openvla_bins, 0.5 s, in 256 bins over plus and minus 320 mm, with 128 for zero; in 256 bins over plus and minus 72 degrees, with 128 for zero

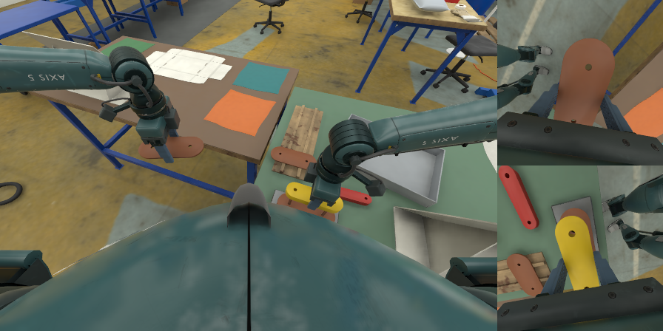R 171 81 491, -1 57 82, -35 77 -54, 45. L -207 -50 507, 0 57 82, -4 -82 57, 71. Base. Head 0 55. Camera 1420, 0 -57 -82

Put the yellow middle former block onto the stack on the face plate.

128 130 130 128 128 128 95 128 128 128 128 128 128 141 128 128 128 128 128
